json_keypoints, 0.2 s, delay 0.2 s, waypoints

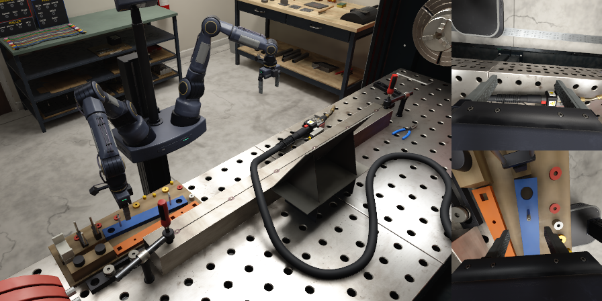R 463 -443 960, 0 0 -100, -99 13 0, 65. L 278 530 1099, 0 0 -100, 0 100 0, 110. Base. Camera 1516 -765 1988, -63 50 -59, 64 77 -2
{"right": {"points": [463.5, -442.5, 1079.5, 505.6, -448.7, 959.5, 421.3, -437.3, 959.5]}, "left": {"points": [277.8, 529.9, 1219.3, 278.3, 594.8, 1099.2, 278.1, 464.8, 1099.3]}, "base": [0.0, 0.0, 0.000]}

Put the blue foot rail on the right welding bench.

{"right": {"points": [464.3, -429.4, 1073.7, 506.6, -435.7, 953.8, 422.3, -424.0, 953.6]}, "left": {"points": [278.2, 529.7, 1219.0, 278.3, 594.6, 1099.0, 278.3, 464.6, 1099.1]}, "base": [0.1, 0.4, 0.000]}
